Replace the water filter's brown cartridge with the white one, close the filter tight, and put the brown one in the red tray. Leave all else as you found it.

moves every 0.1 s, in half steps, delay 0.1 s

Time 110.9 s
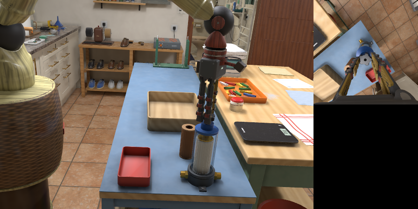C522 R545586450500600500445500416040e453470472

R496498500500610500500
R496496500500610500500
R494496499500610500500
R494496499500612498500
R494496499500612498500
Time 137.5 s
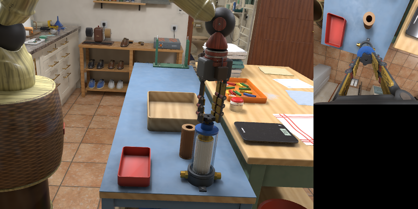C522 R545586450500600499597500525041e453470472

R493498507502610498500
R493498507502610498500
R495498508502610498500
R495498508502612498500
R497498506500612498500
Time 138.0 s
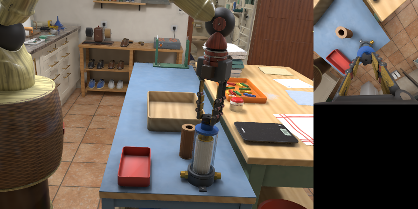C522 R545586450499600500573500432041e453471472

R497498506500608498500
R497498506500574498500
R498498504500532498500
hold
hold
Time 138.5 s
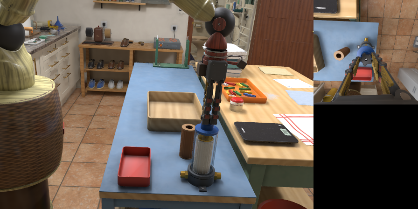C522 R545586450499600500508500400041e453471472

R498496504500500498513
hold
hold
hold
hold
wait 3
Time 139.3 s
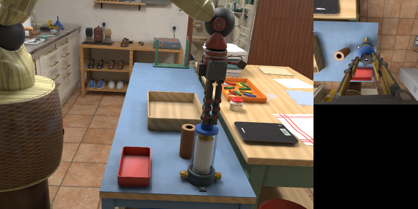C522 R545587451500600500507500400048e453471472

R496496500500496500500
R496496500500464500500
R496496500500422500500
R496496502500398500500
R496496502500392500500
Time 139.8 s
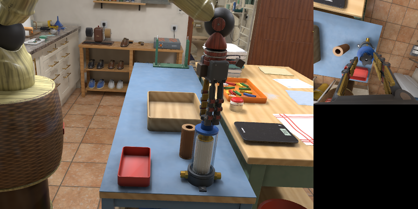C522 R545586451500600500534500406054e453471472

R498496502500390500500
R498496500500390500500
R498496500498390500500
R496496500498390500500
R496496502500392500500
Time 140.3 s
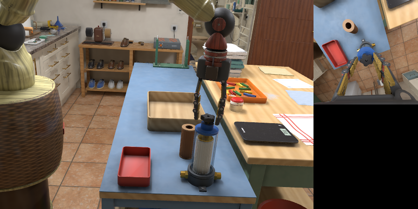C522 R545587450500600500597500478054e453471472

R498496502500392500500
R498496500500390500500
R498496502500390500500
R498496502500392500500
R498496502498392500500
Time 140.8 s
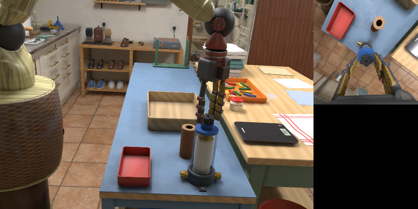C522 R545587450500600500571500570054e453471472

R496496502498390500500
R496496504500390500500
R496496502500392500500
R498496500498392500500
R496496502498390500500
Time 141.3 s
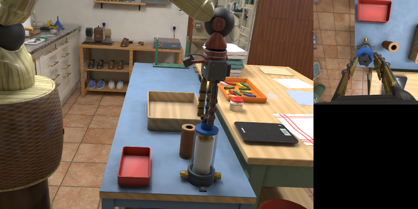C522 R545586451500600500480500598054e453471472

R496496502500390500500
R496496502500392500500
R496496500498394500500
R496496502498426500500
R496496502500468500500
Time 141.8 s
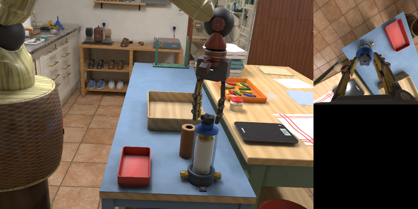C522 R544586450500600500407500537054e453470472

hold
hold
R498496502500502500474
hold
hold
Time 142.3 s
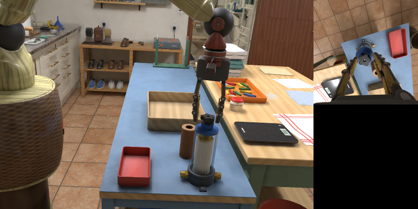C522 R544586450500600500403500524054e453470472

hold
hold
hold
hold
hold
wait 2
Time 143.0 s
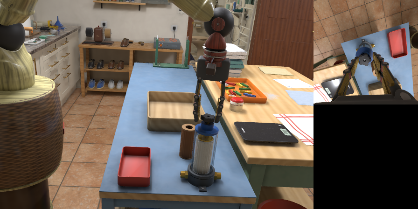C522 R545586450500600500403500524045e453470472

hold
hold
hold
hold
R492496503500502500500
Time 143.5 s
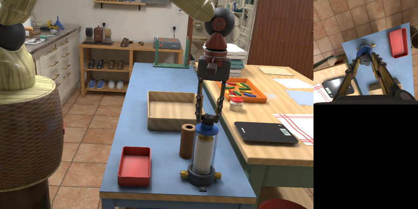C522 R545586450500600500403500524040e453470472

R492496503500536500500
R492496503500578500500
R492496503500604500500
R494496503500610500500
R494496503500610500500
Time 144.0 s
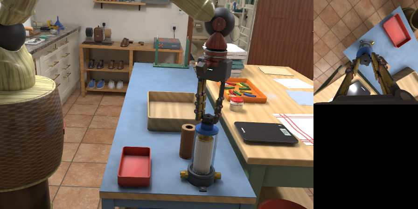C522 R545586450500600500424500565039e453470472

R494496503502610500500
R494496503502610500500
R494496503500610500500
R494496503500610498500
R494496503500612498500
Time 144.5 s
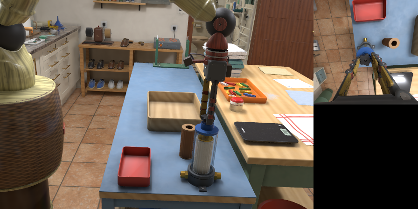C522 R545587450499600500512500599039e453471472

R494496503502612498500
R494496503502610500500
R494496503502610498500
R494496503502610498500
R494496503502590498500
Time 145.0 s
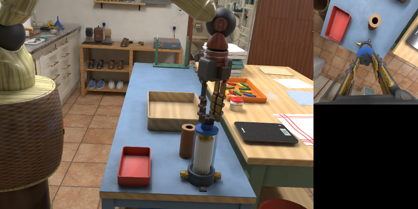C522 R545587450499600500590501543039e453471472

R494496503502566498500
R494496503500554498500
R494496503500552498500
R494496503500552498500
R494496501500552498500
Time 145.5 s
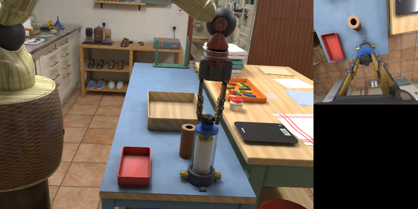C522 R545587450499600500599501484039e454471472

R494496501500538498500
hold
R494496501500510500500
hold
R496496502500500500500
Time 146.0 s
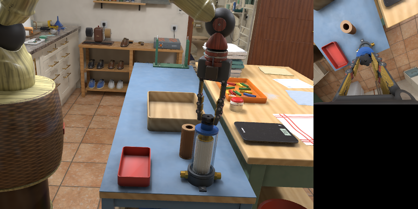C522 R545587450500600500593500463039e453471472

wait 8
R498496502500500500537
hold
hold
hold
hold
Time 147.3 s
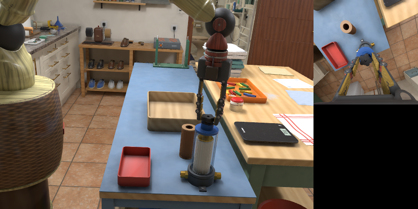C522 R545587450500600500593500462046e453471472

hold
hold
hold
hold
hold
